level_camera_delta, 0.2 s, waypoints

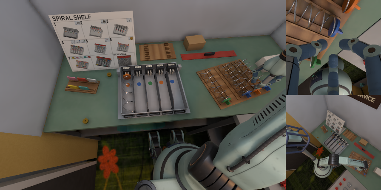R 573 482 288, 5 98 -19, 32 -19 -93, 24, tips 0 -20 147, 17 10 147, -17 10 147. Base. Camera 602, 0 90 43, 100 0 0

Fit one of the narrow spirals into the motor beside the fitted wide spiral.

R508519499500500499501t500500500i500500500m500500500 B500500500
